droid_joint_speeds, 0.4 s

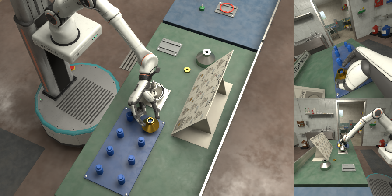R joints 0 42 95 114 -64 31, 780 -209 74, 73 -32 -61, -41 -91 0, 36, tips 22 26 177, 21 105 178, 9 62 105, -14 57 94, -30 55 85. Torso joints 521. Base. Camera 1323 -981 1671, -32 45 -83, 83 55 -2

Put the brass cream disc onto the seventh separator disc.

[0.00, 0.01, -0.01, 0.00, 0.00, 0.00, 0.81, 0.001, 0.016, -0.003, 0.001, -0.017, -0.003, 0.000, 0.000, -0.004, 0.000, 0.000, -0.004, 0.000, 0.000, -0.003, 0.000, 0.000, 0.000, 0.000]
